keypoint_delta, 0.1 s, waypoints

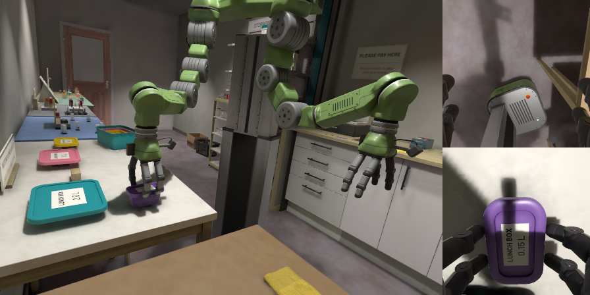R -191 305 650, 1 100 0, 64 -1 -76, 63, tips 19 -40 146, 18 39 146, -18 39 146, -18 -40 146. L 423 222 609, 0 100 0, -86 0 -51, 126, tips 18 74 147, 18 -74 147, -18 -74 147, -18 74 147. Base. Camera 357, 3 24 97, 99 -10 0

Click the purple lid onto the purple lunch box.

R500501498492500508505501494t500497500i500506500m500506500r500495500 L500501498 B501500500
